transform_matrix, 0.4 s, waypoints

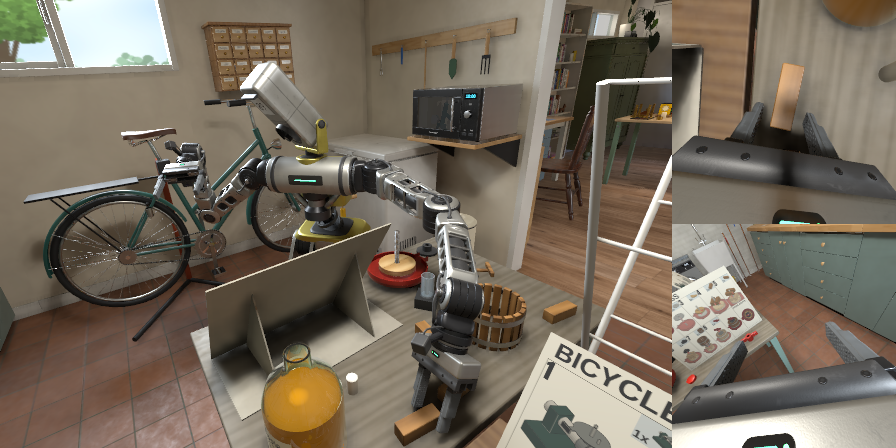R 304 -337 295, 85 34 -41, 35 -93 -3, 110. L 631 436 26, 40 -18 -90, -70 -69 -17, 56. Base. Camera 1074 446 570, -87 -32 -39, -32 95 -6
right matrix: 0.394 0.354 0.848 0.304 0.117 -0.935 0.336 -0.337 0.912 -0.033 -0.410 0.295; gripper: 0.110
left matrix: 0.590 -0.702 0.399 0.631 -0.700 -0.691 -0.182 0.436 0.403 -0.172 -0.899 0.026; gripper: 0.056
base: 0.000 0.000 0.000

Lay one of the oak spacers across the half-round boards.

right matrix: 0.394 0.354 0.848 0.303 0.117 -0.935 0.336 -0.338 0.912 -0.033 -0.410 0.295
left matrix: 0.594 -0.697 0.401 0.632 -0.698 -0.695 -0.175 0.435 0.400 -0.176 -0.899 0.021
